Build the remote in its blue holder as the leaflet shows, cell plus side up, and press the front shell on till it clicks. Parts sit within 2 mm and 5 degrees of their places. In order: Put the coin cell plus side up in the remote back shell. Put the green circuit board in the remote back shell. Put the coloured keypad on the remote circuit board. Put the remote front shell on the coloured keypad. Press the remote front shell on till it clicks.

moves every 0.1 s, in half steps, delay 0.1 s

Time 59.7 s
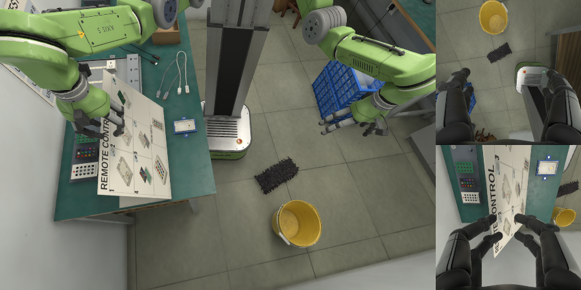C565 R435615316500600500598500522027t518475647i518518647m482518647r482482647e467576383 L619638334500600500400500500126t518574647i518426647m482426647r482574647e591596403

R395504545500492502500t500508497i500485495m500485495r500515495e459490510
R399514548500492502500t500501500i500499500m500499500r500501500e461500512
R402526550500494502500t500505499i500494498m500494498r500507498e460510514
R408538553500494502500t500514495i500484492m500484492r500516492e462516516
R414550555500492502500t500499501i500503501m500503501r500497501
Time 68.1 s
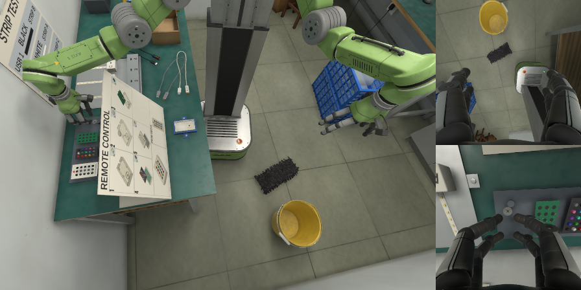C565 R376686363500600500514500401017t518484646i518517647m482516646r482484646e442605399 L619638334500600500400500500126t518574647i518426647m482426647r482574647e591597403

R504524502
R502520502
R502518502
hold
R502502500
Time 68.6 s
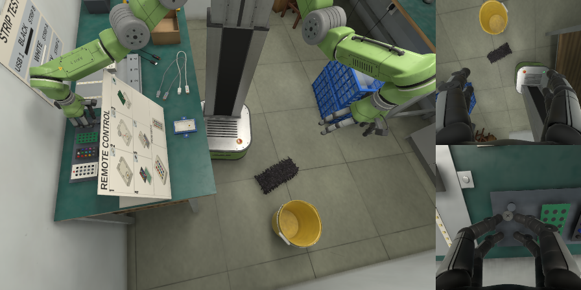C565 R376692363500600500514500401017t518484646i518517647m482516646r482484646e440606399 L619638334500600500400500500126t518574647i518426647m482426647r482574647e591597403

hold
R502498502500498500500
hold
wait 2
Rt500504500i500494499m500496500r500504500
hold
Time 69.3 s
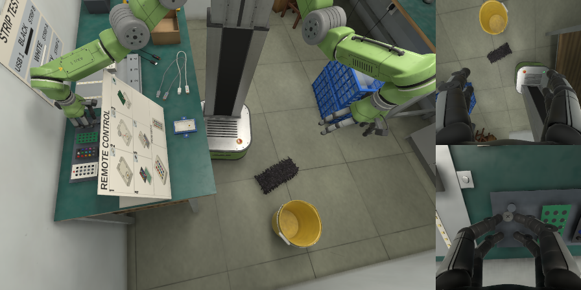C565 R376692363500600500515500401017t518484646i518517647m482516646r482484646e440606398 L619638334500600500400500500126t518574647i518426647m482426647r482574647e591597403

Rt500504500m500496500r500504500
Rt500504500i500501500m500496500r500504500
Rt500504500i500501500m500496500r500504500
Rt500505500m500496500r500504500
Rt500505500m500496500r500504500
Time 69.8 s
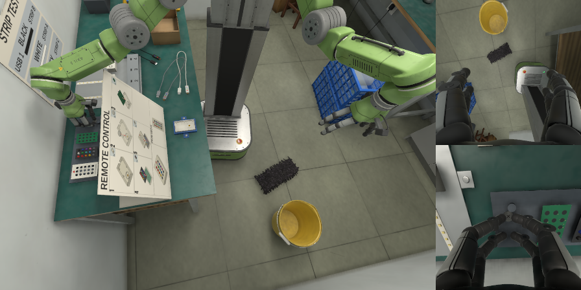C565 R376692363500600500515500401007t518490646i518513646m482510646r482490646e440606398 L619638334500600500400500500126t518574647i518426647m482426647r482574647e591597403

Rt500504500m500496500r500504500
Rt500499500m500496500r500504500
Rt500503498i500495498m500496498r500504498
Rt500505497i500492497m500493496r500507496
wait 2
R502492500
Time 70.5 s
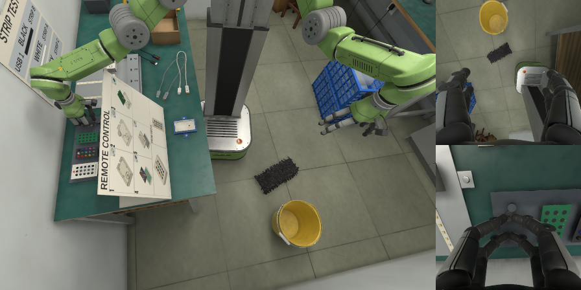C565 R376692363500600500515500401004t518492646i518513646m482506646r482494646e440606398 L619638334500600500400500500126t518574647i518426647m482426647r482574647e591597403

R500482500
R500464500
R502452502
R502452504
R502462504
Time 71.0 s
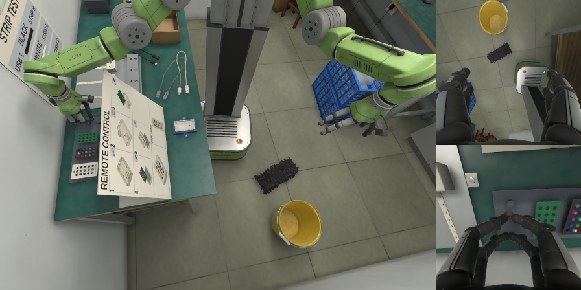C565 R376685363500600500515500401004t518492646i518513646m482506646r482494646e442606399 L619638334500600500400500500126t518574647i518426647m482426647r482574647e591597403

R502478502
hold
hold
hold
R513466487500492500500
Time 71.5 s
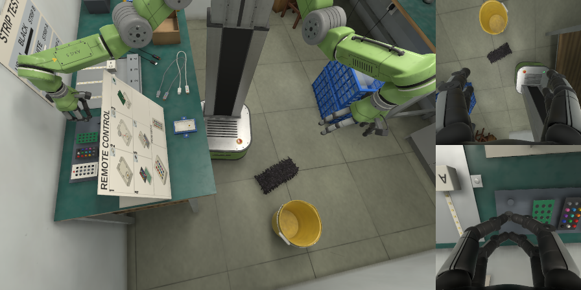C565 R376681363500600500515500401004t518492646i518513646m482506646r482494646e443605400 L619638334500600500400500500126t518574647i518426647m482426647r482574647e591597403

R525434470500484500500
R534410459500476500500
R541406456500474498500
R541402454500474498500
R541402454500474498500
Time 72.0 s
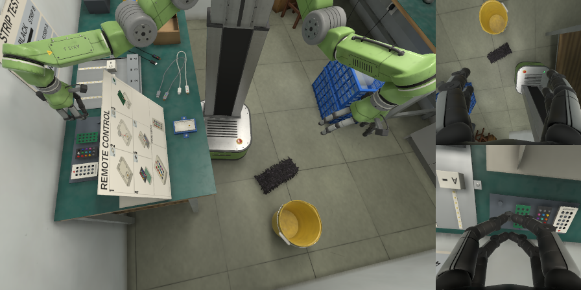C565 R383663354500600499531500405004t518492646i518513646m482506646r482494646e447603398 L619638334500600500400500500126t518574647i518426647m482426647r482574647e591597403

R543404454500472498500
R547404455500472498500
R551406455502474498500
R555408455502474500500
R559410456500472498500
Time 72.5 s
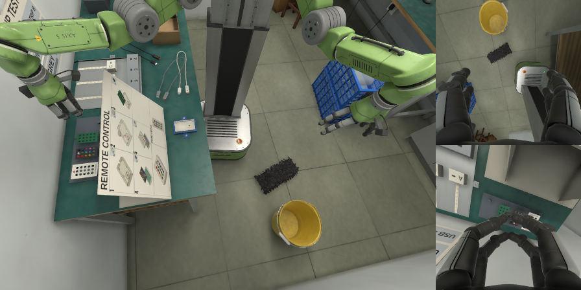C565 R394639342500600500552500415004t518492646i518513646m482506646r482494646e450594393 L619638334500600500400500500126t518574647i518426647m482426647r482574647e591597403

R563414456500472498500
R571422455500474498500
R577430454500474498500
R585442453500472498500
R593456453500472498500
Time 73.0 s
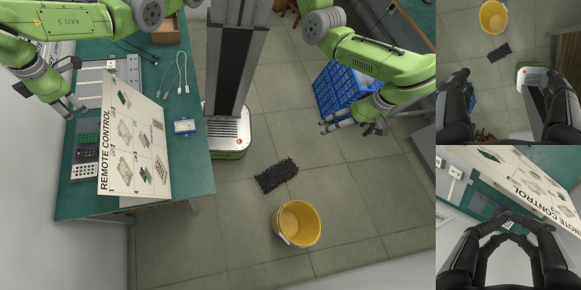C565 R411619330500600500571500430004t518492646i518513646m482506646r482494646e456582388 L619638334500600500400500500126t518574647i518426647m482426647r482574647e591597403

R601476456500474500500
R603494460500474500500
R604514465500474498500
R602530468500474498500
R599544476500474498500
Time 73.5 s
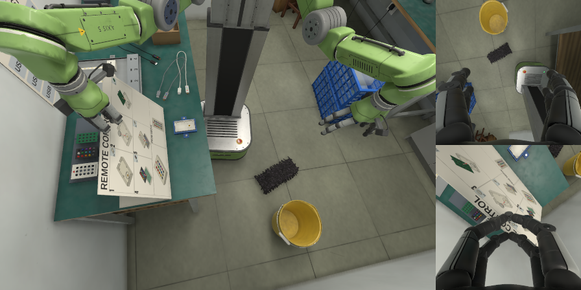C565 R437617319500600500586500449004t518492646i518513646m482506646r482494646e466579385 L619638334500600500400500500126t518574647i518426647m482426647r482574647e591597403

R596554484500472498500
R591564495500474498500
R586568507498474500500
R580572522498474500500
R572572540498474498500
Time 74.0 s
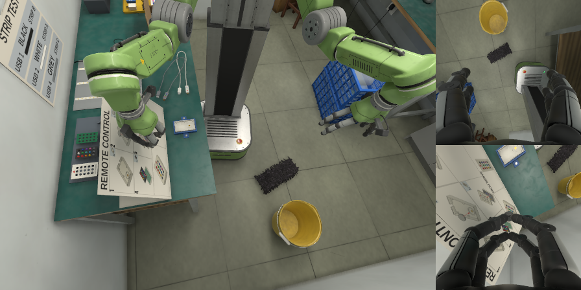C565 R461633317499600500596501470004t518492646i518513646m482506646r482494646e476591388 L619638334500600500400500500126t518574647i518426647m482426647r482574647e591597403

R563572555500474498500
R555570568500474500500
R546568577500474500500
R542566583500474498500
R537564584500472498500
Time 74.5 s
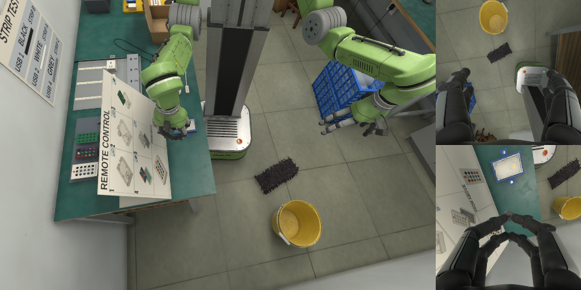C565 R476651333500600500600500493004t518492646i518513646m482506646r482494646e483604405 L619638334500600500400500500126t518574647i518426647m482426647r482574647e591597403

R531562586500474500500
R526556581500476500500
R523548571500480498500
R517534552502486498500
R511522533502490500500
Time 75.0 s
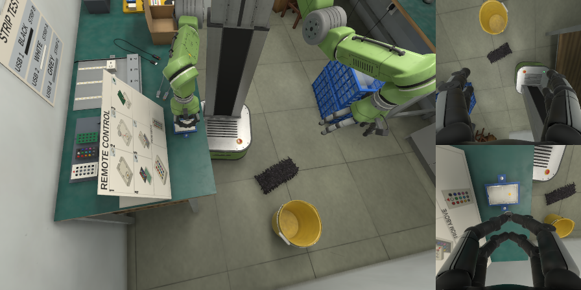C565 R484665352500600500599500515004t518492646i518513646m482506646r482494646e485610428 L619638334500600500400500500126t518574647i518426647m482426647r482574647e591597403

R504510517
hold
hold
Re500454504
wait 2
R498500502
hold
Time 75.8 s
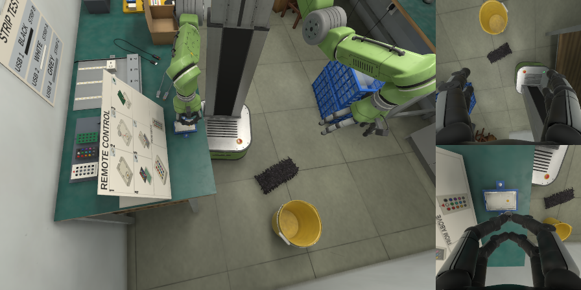C565 R484667355500600500598500518004t518492646i518513646m482506646r482494646e484610432 L619638334500600500400500500126t518574647i518426647m482426647r482574647e591597403

hold
Re499454506
R500500504498500500500
hold
hold
hold
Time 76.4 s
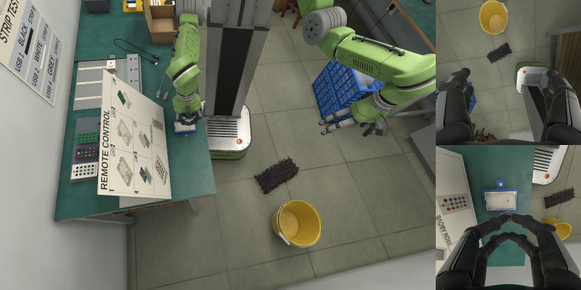C565 R484668355500600500598500518004t518492646i518513646m482506646r482494646e485610432 L619638334500600500400500500126t518574647i518426647m482426647r482574647e591597403

hold
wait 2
R497528506
R495558512
R495570514
R497566514500500500500
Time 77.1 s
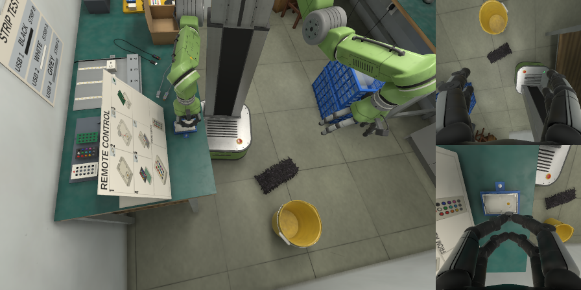C565 R484675357500600500598500518004t518492646i518513646m482506646r482494646e485612433 L619638334500600500400500500126t518574647i518426647m482426647r482574647e591597403

R497556510
R497546506
R498534504
R500524504
R500514504
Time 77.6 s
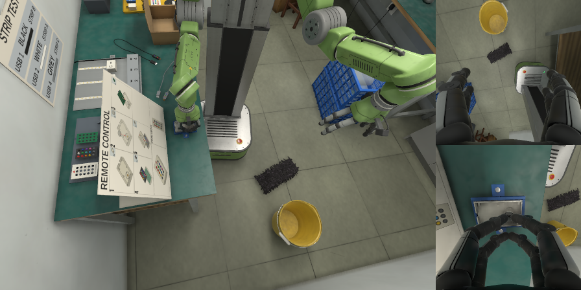C565 R483688358500600500598500518004t518492646i518513646m482506646r482494646e485615434 L619638334500600500400500500126t518574647i518426647m482426647r482574647e591597403

R500504502
hold
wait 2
R500502502
R500506502
R500506502
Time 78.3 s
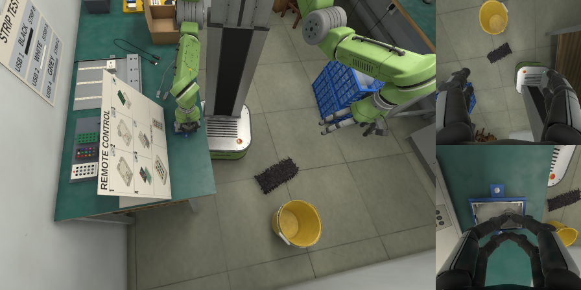C565 R483690358500600500598500518004t518492646i518513646m482506646r482494646e485616434 L619638334500600500400500500126t518574647i518426647m482426647r482574647e591597403

R500506502
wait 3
R500500502
hold
hold
Rt500504499m500495498r500505498
Rt500500499i500496499m500500499r500500499
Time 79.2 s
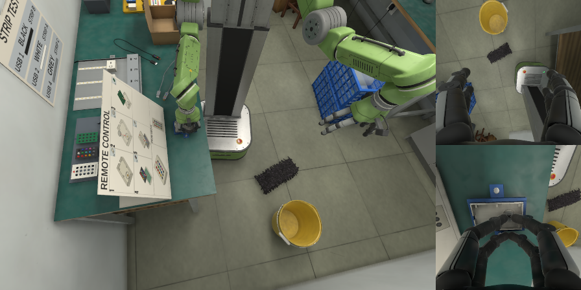C565 R483691358500600500598500518004t518493646i518513646m482506646r482494646e485616434 L619638334500600500400500500126t518574647i518426647m482426647r482574647e591597403

Rt500496500i500499500m500505500r500495500
Rt500494501i500501501m500507501r500493501
hold
Rt500496501i500502501
Rt500499500i500502501
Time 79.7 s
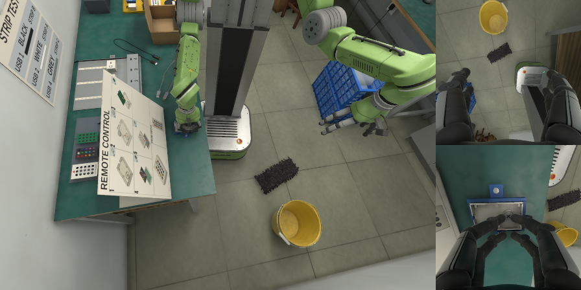C565 R483690358500600500598500518008t518487647i518512646m482512646r482488646e485616434 L619638334500600500400500500126t518574647i518426647m482426647r482574647e591597403

Ri500503501
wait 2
R498464500t500495500i500509501m500506500r500494500
R497428492498500500500t500489500i500517501m500511500r500489500
R493408469t500485500i500517500m500516500r500484500
R487412446t500483500i500516499m500518500r500482500
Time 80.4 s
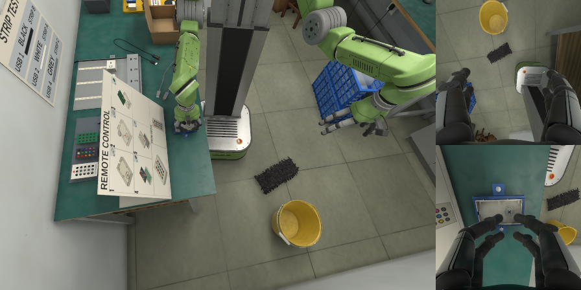C565 R483684357500600500598500518022t518482647i518520647m482518646r482482647e485615434 L619638334500600500400500500126t518574647i518426647m482426647r482574647e591597403

R481416428t500483500i500515499m500519500r500481500
R478422417t500482500i500517500m500519500r500481500
R476424417t500483500i500517500m500517500r500482500
R476422419r500488500
R474420425
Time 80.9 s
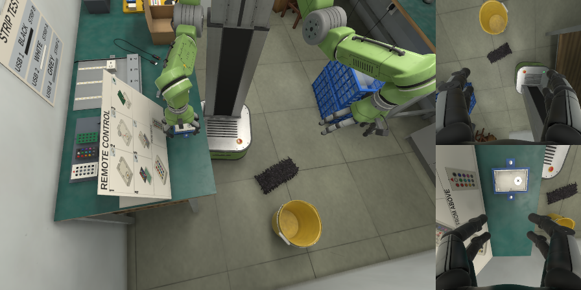C565 R479663339500600499598500518075t518454647i518545647m482545647r482455647e484610416 L619638334500600500400500500126t518574647i518426647m482426647r482574647e591597403

R471416431i500502500
R464414436
R460412440m500501500
R449412448
R440414458500502500500
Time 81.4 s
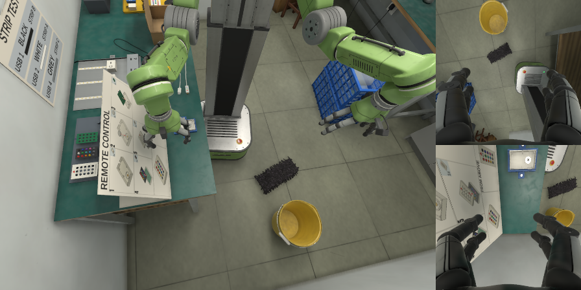C565 R470642321500600500598500518086t518449647i518551647m482550647r482449647e480599395 L619638334500600500400500500126t518574647i518426647m482426647r482574647e591597403

R429420470
R417426481
R408436494
R401444506
R396458513
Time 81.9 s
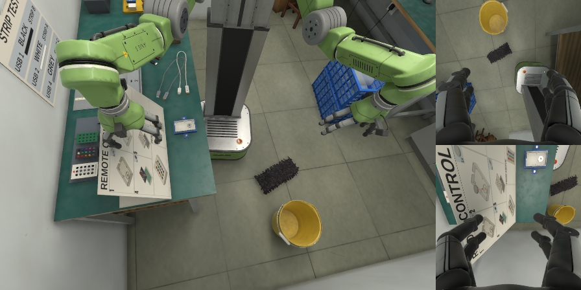C565 R451622313501600500599499517086t518449647i518551647m482551647r482449647e472584383 L619638334500600500400500500126t518574647i518426647m482426647r482574647e591597403

R393468519
R391480523
R391490525
R391504527e452476499 Le500502498
R392516529
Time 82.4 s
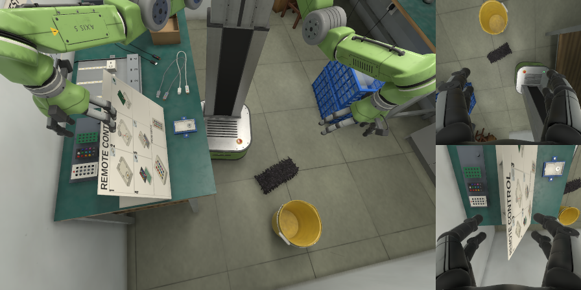C565 R424615317501600500599499517086t518449647i518551647m482551647r482449647e460576381 L619638334500600500400500500126t518574647i518426647m482426647r482574647e591597403

R398532532
R406548534
R416562535
R428574537
R440586536
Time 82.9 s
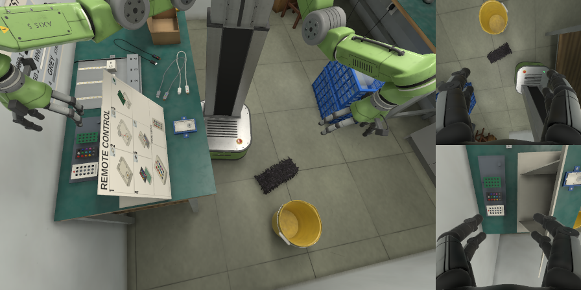C565 R398625325501600500599499517086t518449647i518551647m482551647r482449647e448576382 L619638334500600500400500500126t518574647i518426647m482426647r482574647e591597403

R450592537
R460598538
R466600539498502504500
R472602539
R474600539
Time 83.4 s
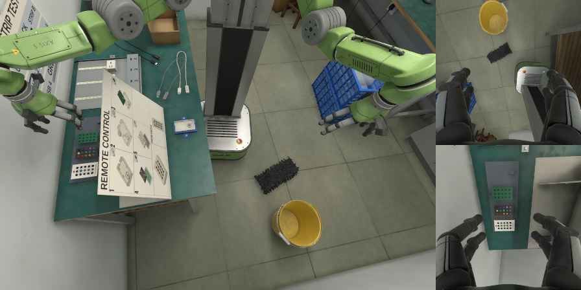C565 R384648334501600500599499517086t518449647i518551647m482551647r482449647e442587385 L619638334500600500400500500126t518574647i518426647m482426647r482574647e591597403

R478594538
R483578530
R490558523
R496538516
R501518508
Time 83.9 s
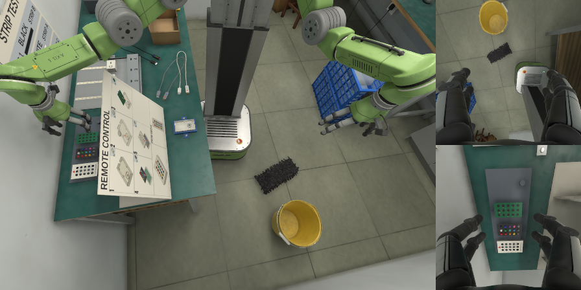C565 R378670343501600500599499516086t518449647i518551647m482551647r482449647e439594389 L619638334500600500400500500126t518574647i518426647m482426647r482574647e591597403

hold
hold
R502498502
hold
hold
hold
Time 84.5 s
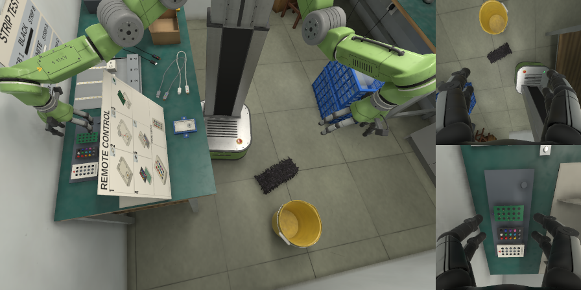C565 R378673344500600499599500516086t518449647i518551647m482551647r482449647e439596389 L619638334500600500400500500126t518574647i518426647m482426647r482574647e591597403

hold
hold
R504496502
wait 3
R504528500
R504560500502500500500
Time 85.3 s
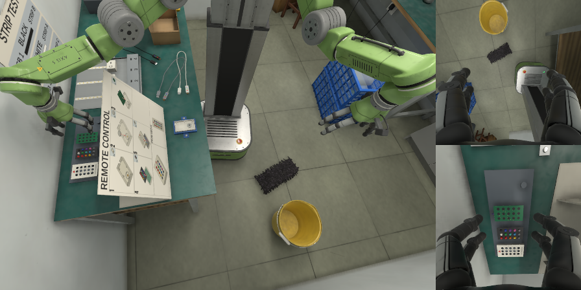C565 R378673344500600499599500516086t518449647i518551647m482551647r482449647e439596389 L619638334500600500400500500126t518574647i518426647m482426647r482574647e591597403

R506570501
R502560500
R502546502
R502532502
R502516502
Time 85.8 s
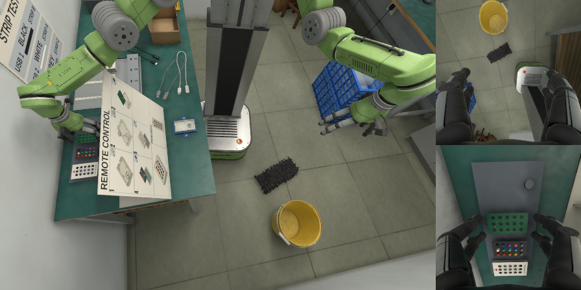C565 R379688343500600501599499516086t518449647i518551647m482551647r482449647e436597386 L619638334500600500400500500126t518574647i518426647m482426647r482574647e591597403

hold
hold
hold
hold
Rt500506500i500495500m500495500r500505500
Rt500512500i500489500m500489500r500511500
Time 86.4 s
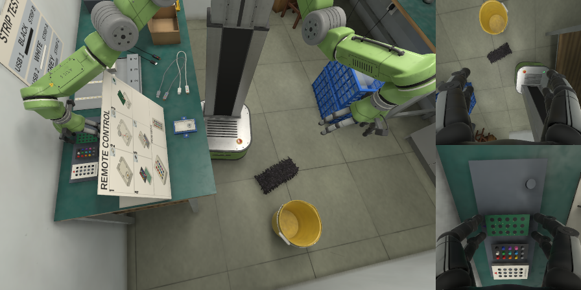C565 R379690344500600500599500516086t518449647i518551647m482551647r482449647e436597386 L619638334500600500400500500126t518574647i518426647m482426647r482574647e591597403

Rt500502500i500499500m500499500r500501500
Rt500508499i500486499m500486499r500514499
Rt500504499i500492499m500492499r500507499
hold
Rt500507499i500491499m500491499r500509499
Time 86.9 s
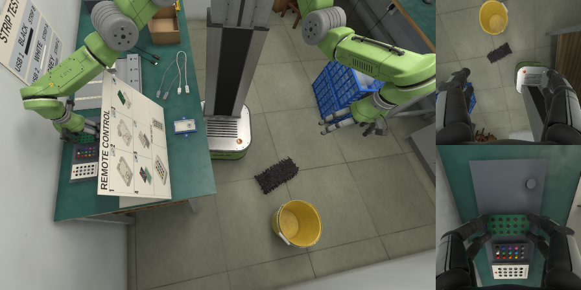C565 R379690344500600500599500516063t518460646i518539646m482539646r482459646e436597386 L619638334500600500400500500126t518574647i518426647m482426647r482574647e591597403

Rt500507500i500490499m500490499r500512499
Rt500507500i500489499m500489499r500513499
Rt500508499i500487498m500487498r500515498
Rt500508499i500485498m500485498r500516498
R502492502t500505499i500490499m500490499r500511499
R502480502t500503500i500493500m500493500r500508500
R502464500t500501500i500496500m500495500r500506500
R502452502i500497500m500497500r500504500
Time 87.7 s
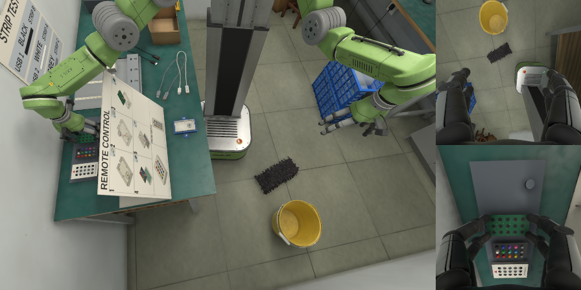C565 R379688344500600500599500516061t518462646i518539646m482539646r482459647e436597387 L619638334500600500400500500126t518574647i518426647m482426647r482574647e591597403

R502450502t500499500i500499500m500499500r500503500
R502460502r500502500
R504478502i500501500m500500499
R502490500t500499500m500501500r500501500
hold
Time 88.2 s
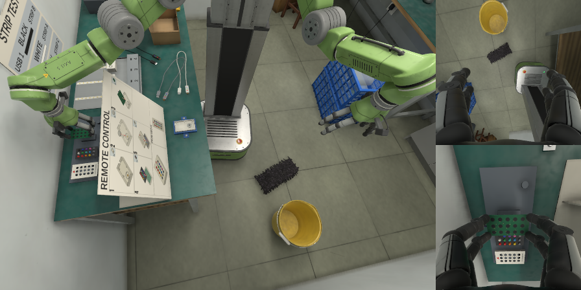C565 R379679344500600500599500516062t518461647i518539647m482539646r482459647e439597389 L619638334500600500400500500126t518574647i518426647m482426647r482574647e591597403

Rr500501500
Rr500502500
R502498502498500500500r500501500
hold
hold
